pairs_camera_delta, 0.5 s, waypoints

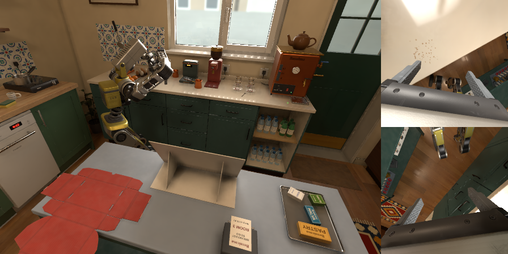R -225 -368 1480, -3 84 54, -57 -46 68, 110. L -334 -492 1839, 25 80 55, 57 34 -75, 110. Base. Camera 800, 3 -84 -54

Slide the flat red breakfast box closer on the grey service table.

R: position x=-1 y=+1 z=-1 rotation rx=+0.1 ry=+0.1 rz=-0.1 | L: position x=-1 y=+0 z=-2 rotation rx=+0.1 ry=+0.1 rz=-0.1 | base forward=+4 left=+0 turn_left=-2.2
